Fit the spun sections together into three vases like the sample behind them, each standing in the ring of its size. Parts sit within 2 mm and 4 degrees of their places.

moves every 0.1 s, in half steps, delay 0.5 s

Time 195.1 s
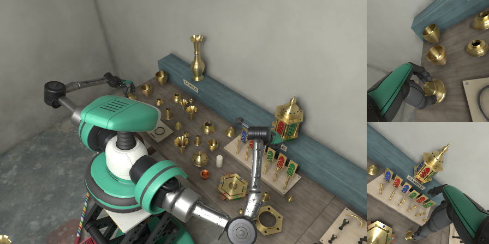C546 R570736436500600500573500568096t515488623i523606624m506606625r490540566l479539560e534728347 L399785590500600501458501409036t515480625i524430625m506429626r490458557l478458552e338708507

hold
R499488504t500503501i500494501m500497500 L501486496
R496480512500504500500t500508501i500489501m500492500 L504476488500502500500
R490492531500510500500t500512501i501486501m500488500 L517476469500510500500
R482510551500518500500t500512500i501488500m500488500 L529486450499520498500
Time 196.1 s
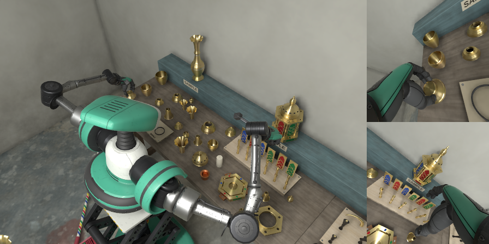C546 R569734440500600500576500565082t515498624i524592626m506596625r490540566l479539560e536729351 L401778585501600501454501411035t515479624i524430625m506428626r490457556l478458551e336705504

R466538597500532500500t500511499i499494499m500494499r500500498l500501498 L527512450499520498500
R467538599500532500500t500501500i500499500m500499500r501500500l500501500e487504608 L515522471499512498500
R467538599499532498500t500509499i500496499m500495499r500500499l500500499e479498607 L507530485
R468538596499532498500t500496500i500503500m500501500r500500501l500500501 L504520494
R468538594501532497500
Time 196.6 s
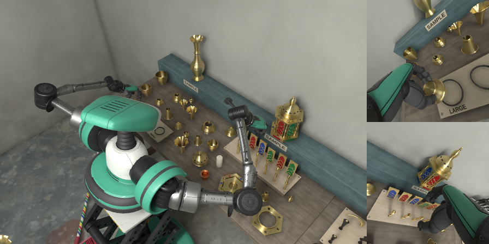C546 R562743465500600500591500541057t515510624i524582626m506584625r490540566l479539560e542736377 L413777563501600501430502428035t515479624i524430625m506428626r490457556l478458551e333702496

R468546590501534497500
R472554582502534499500
R478560565500526500500e458494566 L500500500
R485560548500518500500e472484542
R492556532502510499500e483488525 Lt500487497m500508497
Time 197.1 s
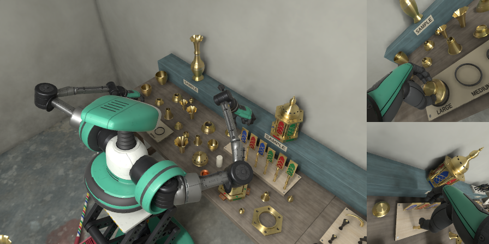C546 R554753491500600500599501513049t515516624i523579625m506580625r490540566l479539559e539737406 L416782558502600501425502434035t515479624i524430625m506428626r490457556l478458551e333702496

R493558524e486506514
R495560515
R495560510
R499554504
R499544503
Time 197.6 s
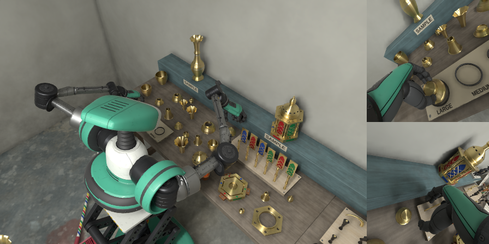C546 R548768509500600499599500489054t515512624i523581625m506581625r490540566l478539560e528736427 L416782558502600501425502433035t515479624i524430625m506428626r490457556l478458551e333702496

R500526500
hold
hold
hold
hold
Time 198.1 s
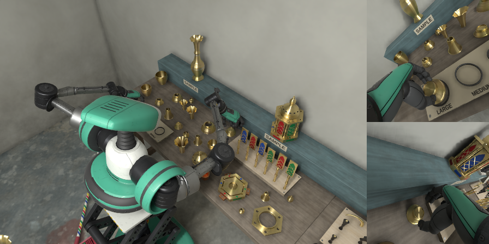C546 R547783513500600500599500488054t515512624i523581625m506581625r490540566l478539560e524740430 L416782558502600501425502433035t515479624i524430625m506429625r490457556l478458551e333702496

hold
R501498497 L497498499
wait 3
L500502500
L500506500
L499510498
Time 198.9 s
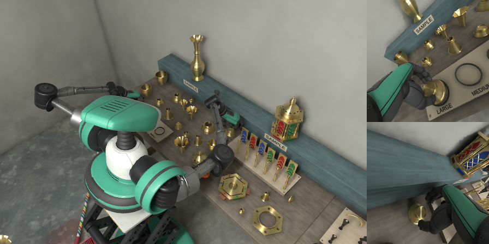C546 R548785512500600500599500488054t515512624i523581625m506581625r490540566l478539560e524742429 L415782557502600501425502433035t515479624i524430625m506429625r490457556l478458551e333701496

L501512497
L501512497
L500510500
L500510500
L500510500
L499508498
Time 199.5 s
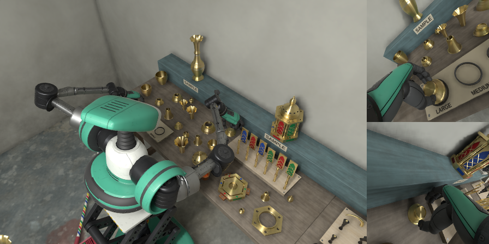C546 R548785512500600500599500488054t515512624i523581625m506581625r490540566l478539560e524742429 L415784557502600501425502433035t515479624i524430625m506429625r490457556l478458551e333702497

L500498500
L500498500
hold
hold
hold
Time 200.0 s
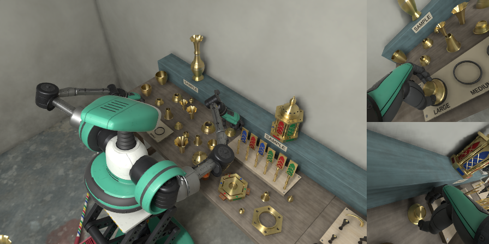C546 R548784512500600500599500488054t515512624i523581625m506581625r490540566l478539560e524742429 L416786557503600501425503433035t514480624i524430625m506429625r490457556l478458551e334702498

hold
R498510501 Lt501491499i499504499m500505499
R499522503t500504500i500497500m500498500 L500498500t500498500i500501500m500501500
R499528503t500506500i500495500m500496500 Lt500501500i500499500m500499500
R498524501m500496500 L500494500
R500514500t500504500i500496500m500496500 L500480500i500499500m500499500
Rt500503500i500496500m500496500 L500462500t500501500i500499500m500499500
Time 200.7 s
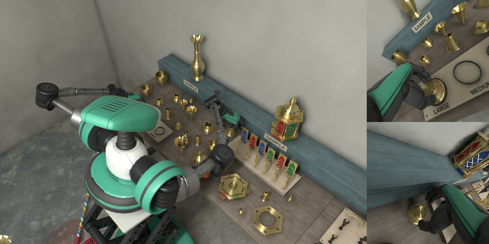C546 R548785512500600500599500488054t515512624i523581625m506581625r490540566l478539560e524742429 L416786557502600501425502433035t514480624i524430625m506429625r490457556l478458551e334702498

Rt500503500i500496500m500496500 L501454508t500505500i500493500m500494500r500500501l500500501
Rt500503500i500496500m500496500 L504454522t500511500i500487500m500489500r500501502l501502503
Rt500503500i500496500m500496500 L508470552498500501500t501515500i500483500m500485500r500502506l501503503
R500500500t500503500i500496500m500496500 L513484580t501517500i500482500m500483500r500501504l500501504
Rt500504500i500496500m500496500 L516494598499500503500i500487500m500487500l500500503
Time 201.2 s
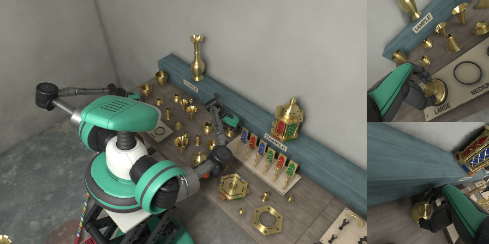C546 R547790513500600500599500488044t515518624i523576625m506577625r490540566l478539560e523744430 L416784558502600501425502433038t514481624i524429625m506427625r490457556l478458551e333702497

Rt500499500i500501500m500496500 L516494607r500500502l501500502
Rm500496500 L517492608l501500502
Rt500504500i500498500m501500500 L516492607r500500502
Rt500510498i500495499m500499499r500500498l501500498 L516494598r500500502l500500502
Rr500500497 L513498585r500500502l500500502
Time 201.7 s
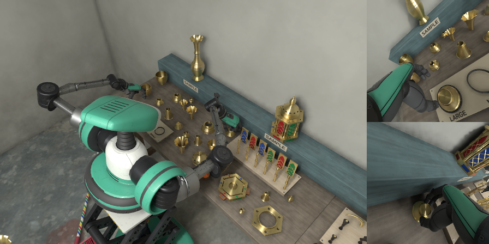C546 R547790513500600500599500488035t515521624i523571625m506570625r490540566l478539560e523744430 L418775567502600500425502434070t515496625i524410626m506411626r490459561l478461555e335704501

Rt500507499i500497499l501500497 L507510557501500502500
R499498498t501507499i499496499m500497499r500500497 L504522530r500501501
R499496498t501508499i499495499m500496499r500500497l500500498 L500516513r500501501
R500496500r500500497l500500498 L499506503
R500494500t501509499i500494499m500496499r500500497l500500498
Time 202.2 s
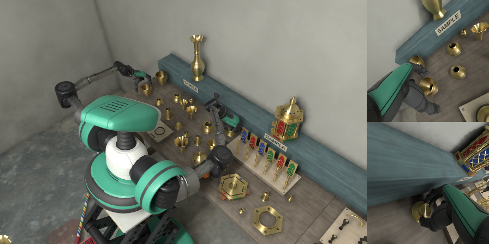C546 R547790513500600500599500488033t515521624i524570625m506569625r490540566l479539559e523744430 L423773595501600499425500434084t515503624i524404626m506404625r490459564l479461558e347719519

R500494500t501506499i500496499m500497499r500500497l500501498
R500492500i500496499r500501498l500501498
R500490500t501506499
R500486500t501508498i499495499m500496499l500501499
R499482498t501510498i499494499r499501499l500501499
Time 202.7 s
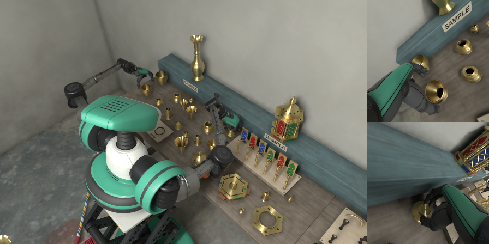C546 R547790513500600500599500488031t515523624i523570625m506568625r490540561l479539556e523744430 L424776603501600499425500434084t515503624i524404626m506404625r490460566l478461559e352724524

R499478498
R500476500m500495499r500501498l500501499
R500478500t502511498i499494499
R498482501r500501499l500500499
R500490500
